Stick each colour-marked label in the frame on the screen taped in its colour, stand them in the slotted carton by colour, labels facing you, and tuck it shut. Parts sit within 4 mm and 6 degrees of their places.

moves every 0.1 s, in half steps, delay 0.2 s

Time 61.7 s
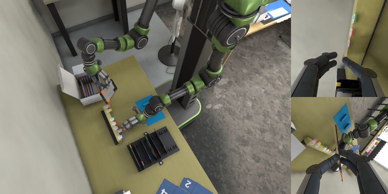C563 R446732385556568453578438503000t500492645i512506646m488506647e489719462 L472767338418500443498600503014t500517645i512486646m488486647e596727403

R502518461 L520440542527482537500
R502520461 L518442542527482537500t500499500
R504520462 L516444541526482534500
R504520462 L517446539525482531500t500498500
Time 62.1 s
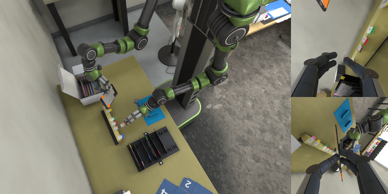C563 R446735379556568453578438503000t500492645i512506646m488506647e488718460 L476757345424495435480597516016t500519645i512486646m488486647e603725403

R504518462 L515448538525484531500
R504518462 L516450536523484531500t500498500
R504518462 L516450536522484532500t500498501
R504520462 L514448535522484532500
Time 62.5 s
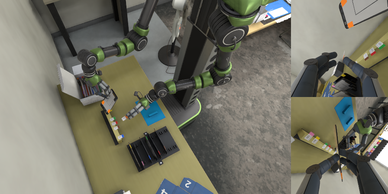C563 R446739373556568453578438503000t500492645i512506646m488506647e488716457 L478749351432492427461588527014t500517645i512486646m488486647e608724401

R502520461 L516448536523484531500
R506516463 L513450535523484531500
R513510468 L509456533522486528500
R523500475 L500468529518488524500t500504499i500496500m500496500
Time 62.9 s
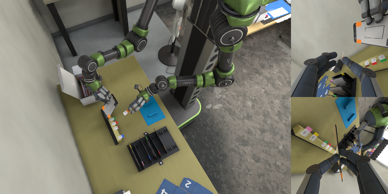C563 R446742366556568453578438503000t500492645i512506646m488506647e487715453 L481741356440491420444576533012t500515646i512486646m488486647e610724397

R533488480 L491480524513490519500t500505499
R543478487 L482496516509492513500t500506499
R552468493 L473508510
R554466497499498502500 L473512505t500503500
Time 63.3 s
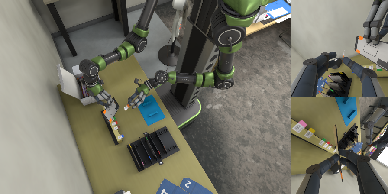C563 R449743362556568453578438503000t500492645i512506646m488506647e488714452 L481736360446492416434566536017t500518646i512483646m488483647e609724395

R548468500497496501500 L483510503502502501500
R538472498494490504500
R530476496490484507500 L499500502503504499500t500499500
R526480497484476510500 L502500501503506497500
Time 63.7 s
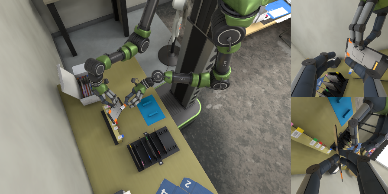C563 R458738361556568453579439505000t500492645i512506646m488506647e492716452 L477737361448492415431562536023t500522645i512482647m488482647e604725395

R524482496481472513500 L501498498504508495500t500498500
R523484498478468514500 L501498498505510494500
R521482499476464518500 L500498500507510494500
R518486499476464518500 L502498501506510496500
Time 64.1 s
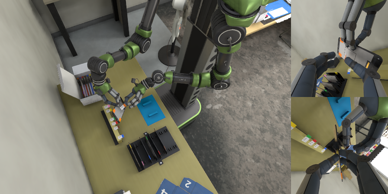C563 R462735360558568454581444520000t500492645i512506646m488506647e494717454 L477738361445495417433563540022t500521645i512482647m488482647e605725395

R515488500474462519500 L502498501506510496500t500499501
R513490500475464517500 L503496499506510496500
R509492500477466516500 L501498498506510496500
R506494501481474513500
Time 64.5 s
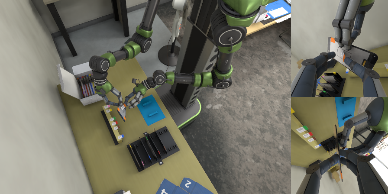C563 R465732360560568458579457543000t500492645i512506646m488506647e495718455 L476738360440499420437563546021t500520646i512482647m488482647e607725397

hold
L501498503501502498500
Lt500500499
R502498501
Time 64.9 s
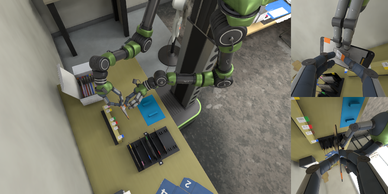C563 R466732359562568460575467558000t500492645i512506646m488506647e495718456 L476738360438502422440563550020t500519646i512482647m488482647e608724397

hold
hold
hold
R500496504500490500500 L502498501500502500500t500501500
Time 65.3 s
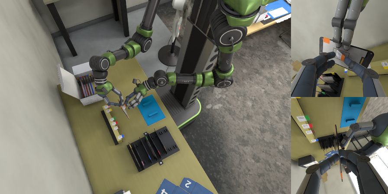C563 R466732359562568459575467558000t500492645i512506646m488506647e495719456 L476738360437503422441563550020t500519645i512482647m488482647e608724397

R501494507498480499500 L502498501503504499500
R503494508495474502500 L502498501503504497500
R506494507490474507500 L500498500503506497500
R508494506486474511500 L500498500503506497500
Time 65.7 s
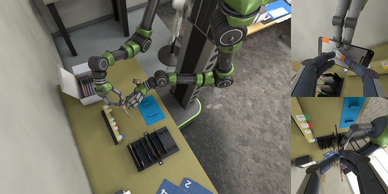C563 R466731360565567464570468564000t500492645i512506646m488506647e493718455 L476738360436504423442563552021t500520645i512482647m488482647e609724398

R511494505483476512500 L502496501503506497500
R509494504485478508500 L502498501503506497500
R507496503489482506500
R504498502493486506500 L502500501503504499500
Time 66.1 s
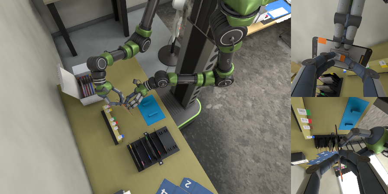C563 R467731361565568468561477575000t500492645i512506646m488506647e493718455 L476737360434506425445563555021t500520645i512482647m488482647e609724399

R504498502 Lt500502501i500497500m500497500
Lt500503501
R504496502497498501500 Li500496500
R504496502 Lt500501500
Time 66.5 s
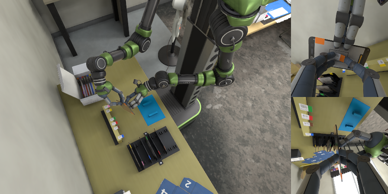C563 R468730361566569469557480579000t500492645i512506646m488506647e493717455 L476738360433508427446562556023t500521646i512481646m488481647e610724399

R504496502
R504496502 L500498500i500498501
hold
hold
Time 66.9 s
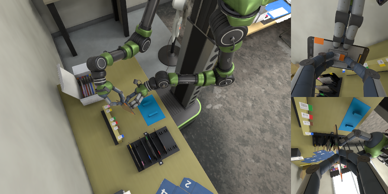C563 R468730361566569469557481580000t500492645i512506646m488506647e493718455 L476737360432508427446562556026t500522646i512478646m488479647e610724399

hold
R504490500500496500500
R505482498499494502500 L501498503501502498500
R505478498
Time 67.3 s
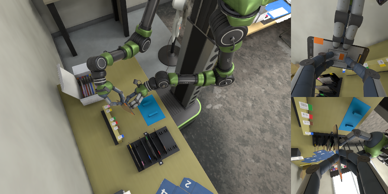C563 R468730361566569469557481580000t500492645i512506646m488506646e493717455 L476737360432508427446562556026t500522646i512478647m488479647e610724399

R503476495 Li500501500
R492484485 L507498508500500500500
R481492476 L511498514i500502500
R481498478 L511498514
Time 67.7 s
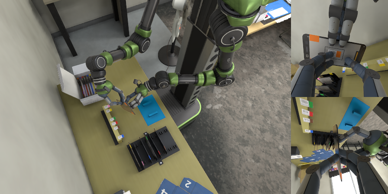C563 R468727360566569470555482581000t500492645i512506646m488506647e492717454 L476737360432508427447562557027t500522646i512477647m488479647e610724400

R489498486
hold
L503498503
hold
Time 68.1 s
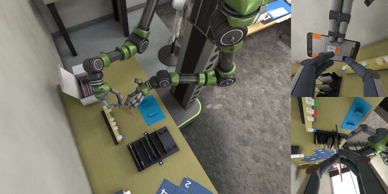C563 R466727356566569471555482582000t500492645i512506646m488506647e490714450 L478737361432508427446562557026t500522646i512479647m488479647e611723399

hold
hold
hold
L501500503
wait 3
R482500496 L513496491513490501500t500494500i500506500m500505500
R463500494499500502500 L524494478525480503500
R446494502498504508500 L532492469533474504500t500494500m500505500
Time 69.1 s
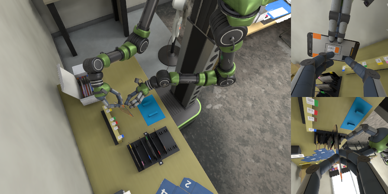C563 R466726356566569471555482581000t500492645i512506646m488506647e489714450 L478737362432508427446562557026t500522646i512479647m488479647e611723399

R441490517497508516500 L537492464538470504500t500497499i500503499m500502499
R443484533495512524500 L539494463540470505500t500492497i500506498m500506498
R448482546495516529500 L540494461540468505500t500499500i500501500m500502500
R450482556496518531500 L540496461540468505500t500501501
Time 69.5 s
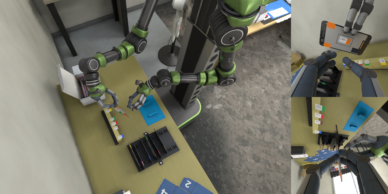C563 R457726356562572468558486580000t500492645i512506646m488506647e487713450 L483737356443521421437550559014t500515645i512485647m488484646e612723401

R448482560496518531500 L538498460540468503500
R446482559499520530500 L538498460542468504500
R444486560502520529500 L538500460541468506500t500501500
R443490562504522529500 L539500459540468505500
